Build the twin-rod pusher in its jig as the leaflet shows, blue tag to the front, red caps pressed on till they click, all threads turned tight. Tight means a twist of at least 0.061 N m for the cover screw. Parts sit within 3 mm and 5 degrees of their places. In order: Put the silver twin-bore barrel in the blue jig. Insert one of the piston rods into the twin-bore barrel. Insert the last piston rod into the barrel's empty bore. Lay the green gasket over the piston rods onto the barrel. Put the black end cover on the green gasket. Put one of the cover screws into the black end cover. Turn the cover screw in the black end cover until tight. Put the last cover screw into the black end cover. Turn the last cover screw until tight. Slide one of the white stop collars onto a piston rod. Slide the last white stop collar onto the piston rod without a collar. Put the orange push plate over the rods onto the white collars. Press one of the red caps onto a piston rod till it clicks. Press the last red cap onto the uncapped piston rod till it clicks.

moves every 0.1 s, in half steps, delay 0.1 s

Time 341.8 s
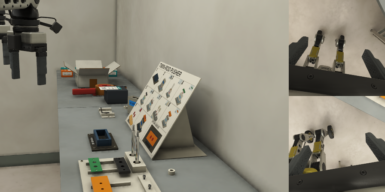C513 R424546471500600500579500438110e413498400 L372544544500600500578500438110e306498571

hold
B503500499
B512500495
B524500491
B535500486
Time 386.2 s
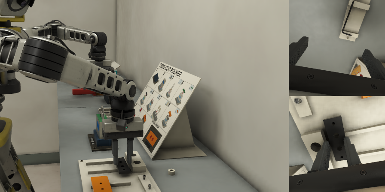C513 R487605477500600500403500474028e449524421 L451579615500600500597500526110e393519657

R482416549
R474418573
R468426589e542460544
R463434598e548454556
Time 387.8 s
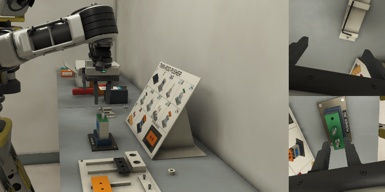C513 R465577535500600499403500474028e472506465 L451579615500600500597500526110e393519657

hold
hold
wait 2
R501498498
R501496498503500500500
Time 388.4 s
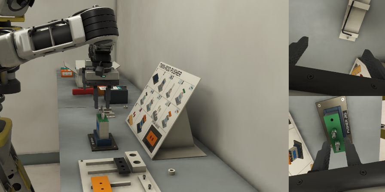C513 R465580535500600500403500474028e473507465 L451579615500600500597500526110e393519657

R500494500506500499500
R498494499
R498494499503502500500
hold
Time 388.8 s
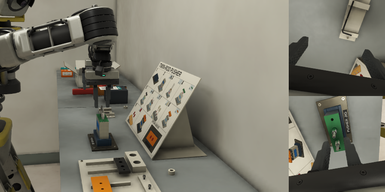C513 R465579534500600502403501474028e472507463 L451579615500600500597500526110e393519657

R500502500
R500508500
R500512500
R500512500
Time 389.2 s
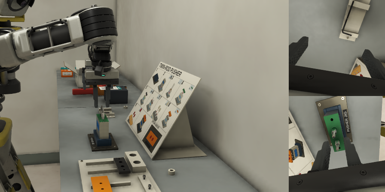C513 R465579534500600503403501475028e472507463 L451579615500600500597500526110e393519657

R500512500
R500512500
R500512500
R500512500
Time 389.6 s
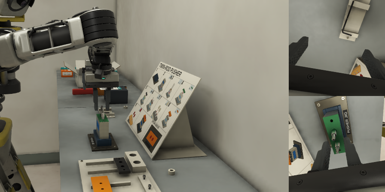C513 R465581534500600503403501475028e473509463 L451579615500600500597500526110e393519657

R500510500
R500510500
hold
R500504500500500500514
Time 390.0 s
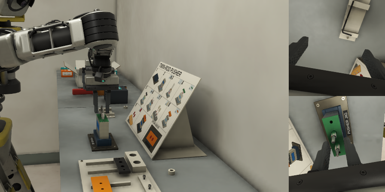C513 R465584534500600503403501475028e473510464 L451579615500600500597500526110e393519657

hold
hold
hold
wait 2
R504472488500486500500
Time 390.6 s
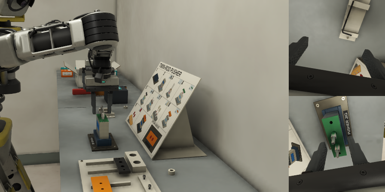C513 R465584534500600503403501475042e473510464 L451579615500600500597500526110e393519657

R510450470499470502520
R523458437499448502500
R533482407499430502539
R540502392498422499500e459518398
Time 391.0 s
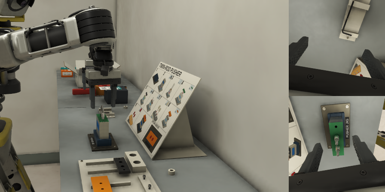C513 R468577528499600502411500454062e470508455 L451579616500600500597500526110e393519657

R539514389498420499523e453522404
R541522390498420499500e448530410
R541528390498420499500e445532420
R541536393498420499500
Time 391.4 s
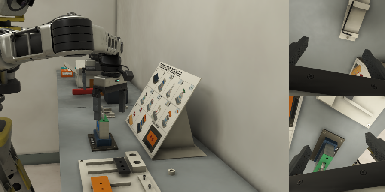C513 R477579504499600501450500413110e460514434 L451579615500600500597500526110e393519657

R539542399498420499500
R532554411500424497500
R526560429500434497500
R517560455498458499500
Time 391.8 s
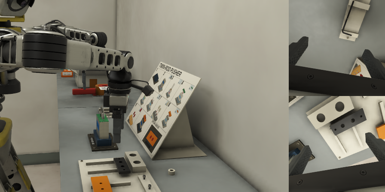C513 R485588483499600501506501400110e449521421 L451579615500600500597500526110e393519657

R509552479498480499500
R503532492
hold
hold
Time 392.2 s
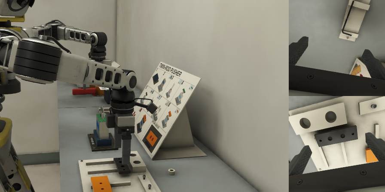C513 R487599476500600500526500403110e447525419 L451579615500600500597500526110e393519657

hold
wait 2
R499520502
R500538503
R500540500
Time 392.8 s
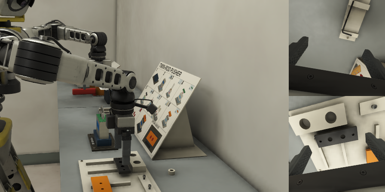C513 R487600476500600500526500403110e448525419 L451579615500600500597500526110e393519657

R500528500
R500516500
R500506500500498500480
R500500500
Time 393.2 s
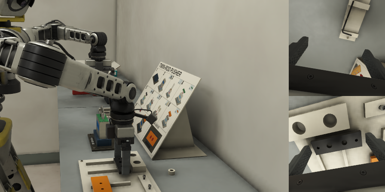C513 R487607477500600500526500403110e449527421 L451579615500600500597500526110e393519657

R500500500500500500500e500494500
Re500492500
R500500500500500500493
R500500500500500500504
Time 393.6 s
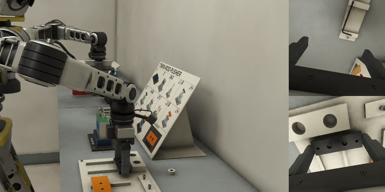C513 R487607477500600500526500403095e449526421 L451579615500600500597500526110e393519657

hold
hold
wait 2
R498474503
R496446509
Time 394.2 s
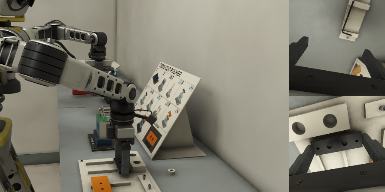C513 R487607477500600500526500403095e449526421 L451579615500600500597500526110e393519657

R491426528
R482420549
R474420573
R468426589e543460546
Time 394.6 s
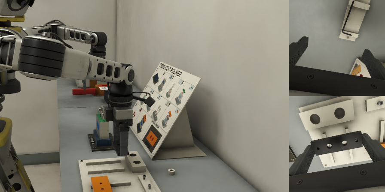C513 R485593482500600500526500403095e450523421 L451579615500600500597500526110e393519657

R464436601
R463446605
R462454607
R460460608e549464590
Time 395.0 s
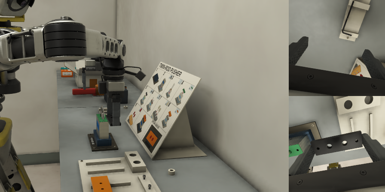C513 R477579503500600500526500403095e460514434 L451579615500600500597500526110e393519657

R462468607e542462597
R464478601
R470496583
R477514563
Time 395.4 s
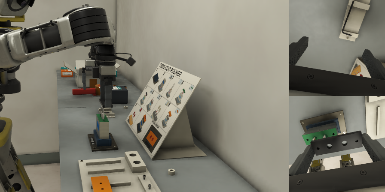C513 R469572525500600499526499403095e470507454 L451579615500600500597500526110e393519657

R488528536
R498534513
R500536503500502500500
R500532500
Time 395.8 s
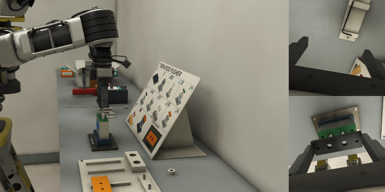C513 R466577535500600500526500403095e473509464 L451579615500600500597500526110e393519657

R498520499
hold
R501500498
hold
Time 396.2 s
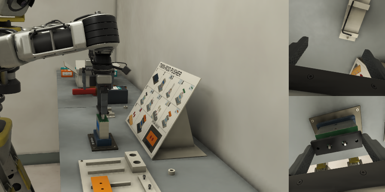C513 R466581534500600500525500403095e473511464 L451579615500600500597500526110e393519657

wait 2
R500502500
R500506500500498500500
R500510500
R500510500
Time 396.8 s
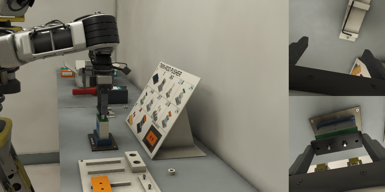C513 R466582534500600500526500403095e474511464 L451579615500600500597500526110e393519657

R500510500
R500512500
R500512500
R500512500
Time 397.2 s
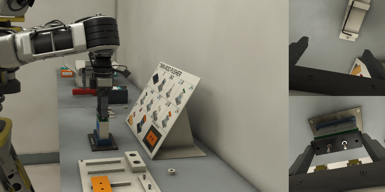C513 R466584534500600500526500403095e474513465 L451579615500600500597500526110e393519657

R500510500
R500510500
R500508500
hold
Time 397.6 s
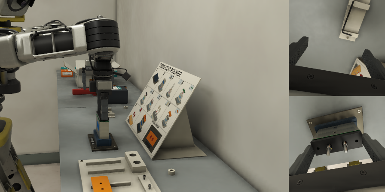C513 R466587534500600500526500403095e474514465 L451579615500600500597500526110e393519657

R500502500500502500511
hold
hold
hold
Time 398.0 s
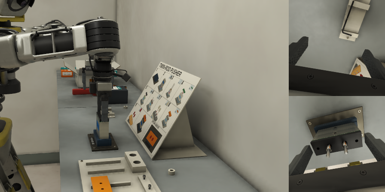C513 R466587534500600500525500403106e474514465 L451579615500600500597500526110e393519657

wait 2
R503470492500518500500e493476490
R509442482500538500489
R522442459500556500500
R531460436500568500484
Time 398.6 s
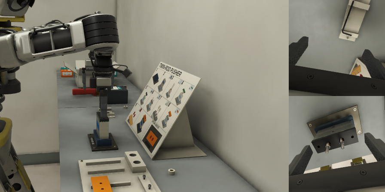C513 R467581533500600500512500401096e473510463 L451579615500600500597500526110e393519657

R539476422500572500500
R541490416500572500484
R543500414500574500500e463504424
R541506416500574500484
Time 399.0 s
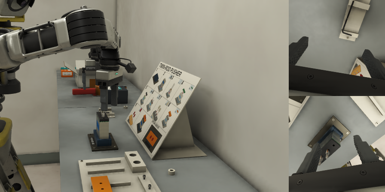C513 R475575517500600500461500408064e467509446 L451579615500600500597500526110e393519657

R541510416500574500500
R541514416500572500485
R543518414498570499500
R545522411497566500497
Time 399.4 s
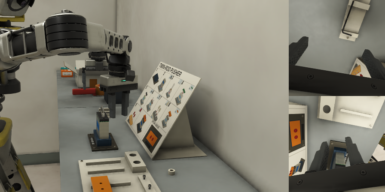C513 R484577499500600501418500442033e458512432 L451579615500600500597500526110e393519657

R549526406500544500500e463520459
R550532402500522500500e463520462
R548538401e467524467
R546544407e475524476
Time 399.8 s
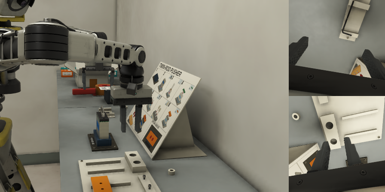C513 R494583479500600501404500474030e450517422 L451579615500600500597500526110e393519657

R541550420e485518486
R533552437
R520550460
R510546480
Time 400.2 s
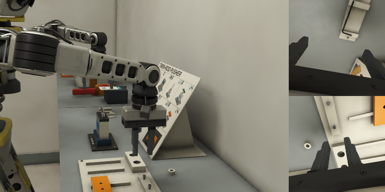C513 R503593461499600500403500474030e447521419 L451579615500600500597500526110e393519657

R502528494
hold
hold
hold
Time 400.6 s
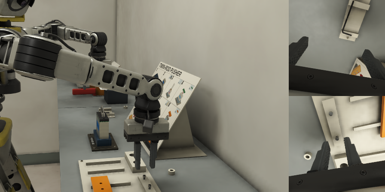C513 R504600459500600500404500474030e447523419 L451579615500600500597500526110e393519657

hold
R502516501500500500491
R500532503
R499534502
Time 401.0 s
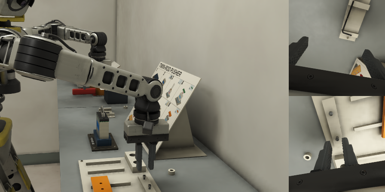C513 R504602459500600500403500474021e448523420 L451579615500600500597500526110e393519657

R499524502
R499512502
R500504500500500500486
hold
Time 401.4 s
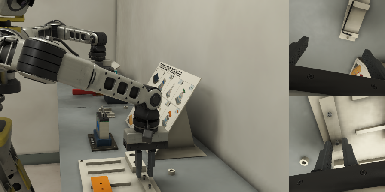C513 R504606459500600500404500474008e449525421 L451579615500600500597500526110e393519657

hold
hold
R500500500500500500497
R500500500500500500504
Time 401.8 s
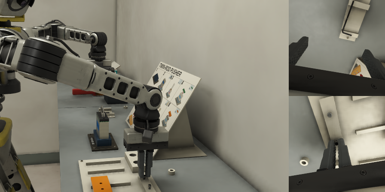C513 R504606459500600500404500474007e449525421 L451579615500600500597500526110e393519657

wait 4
R499476502
R496450509
R487434530
R477428550e499476502
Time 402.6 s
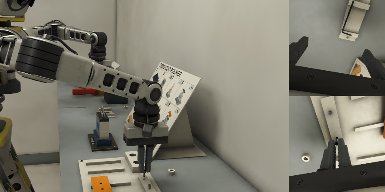C513 R503601460500600500404500474007e448524420 L451579615500600500597500526110e393519657

R467428570e507474508
R459434587e518470519
R454442596
R455446599
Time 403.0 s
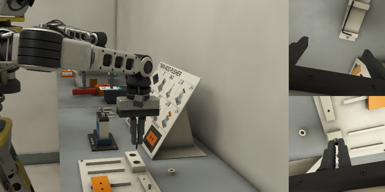C513 R497586474500600500404500474007e449518421 L451579615500600500597500526110e393519657

R454450600
R452454602
R451460604e541460562
R450464605
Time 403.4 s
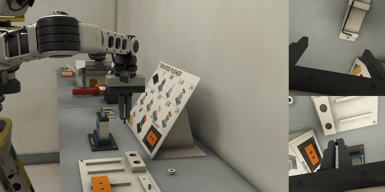C513 R486575496500600500404500474007e457512431 L451579615500600500597500526110e393519657

R450468605
R450474608
R449484610e533468598
R450494608e527472603
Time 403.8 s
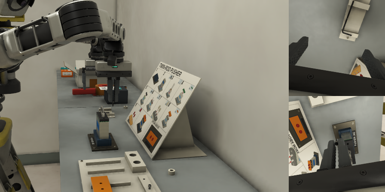C513 R476568518500600499404500474007e466504448 L451579615500600500597500526110e393519657

R455512599
R461532584
R473548555
R487552530
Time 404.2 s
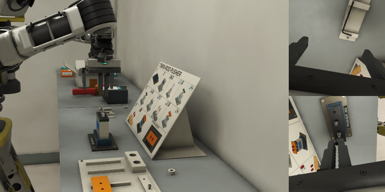C513 R465570540500600499404499474007e471501469 L451579615500600500597500526110e393519657

R496548512
R498540503
R500524500
hold
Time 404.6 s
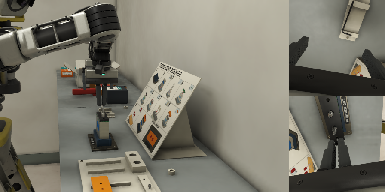C513 R464580544500600500404500474007e473505475 L451579615500600500597500526110e393519657

hold
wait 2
R500502500
R500506500
R500510500500502500500
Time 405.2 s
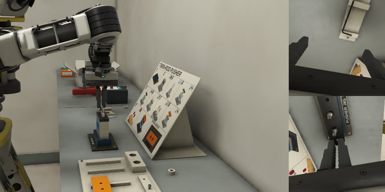C513 R464582544500600500404500474007e473506475 L451579615500600500597500526110e393519657

R500512500
R498512499
R498512499
R500510500
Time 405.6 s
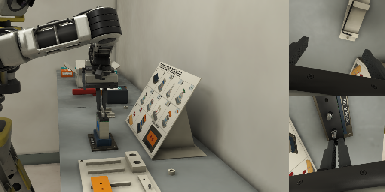C513 R464584544500600500403500474007e474507476 L451579615500600500597500526110e393519657

R500506500
R500500500
hold
hold
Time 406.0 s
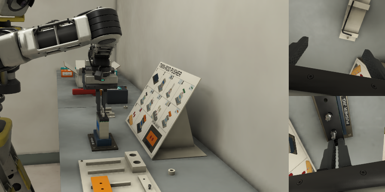C513 R463585544500600500403500474007e474508476 L451579615500600500597500526110e393519657

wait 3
R500500500500500500510
R500500500500500500505
hold
hold
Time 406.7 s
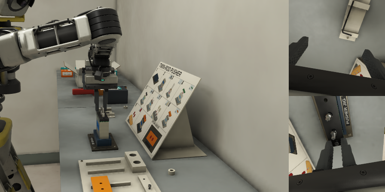C513 R463585544500600500403500474012e474508476 L451579615500600500597500526110e393519657

R500502500
R500506500
R500508500500474500500
R500504500500432500500
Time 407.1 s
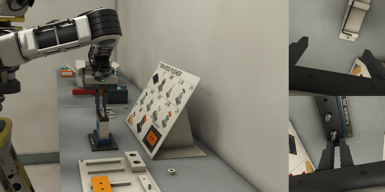C513 R463585544500600500404500472012e474508476 L451579615500600500597500526110e393519657

R500502500500402500500
R500500500500390500500
R500500500500438500488
R501500498500526500500e498490503
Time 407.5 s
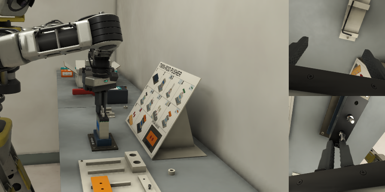C513 R463586544500600500443500418012e475511475 L451579615500600500597500526110e393519657

R500500500500588500500
R500500500500608500500
R500500500500610500500
R500500500500610500500
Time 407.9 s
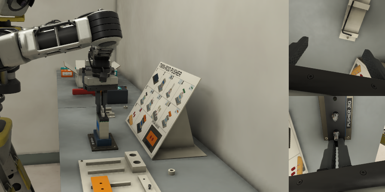C513 R463586544500600500406500466007e474509476 L451579615500600500597500526110e393519657

R500500500500612500500e495482506
R500500500500612500500
R500500500500562500510
R500500500500474500506
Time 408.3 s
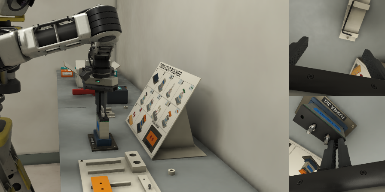C513 R464586544500600500409500542007e474506476 L451579615500600500597500526110e393519657

R500500500500412500500
R500500500498392499500
R500500500498390499500e502508497
R500500500500388500500
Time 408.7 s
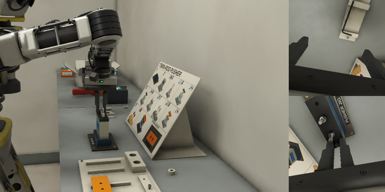C513 R463586544500600500401500483013e474508476 L451579615500600500597500526110e393519657

R500500500500388500500
R500500500500390500500
R500500500500438500487
R500500500500526500500e498492503
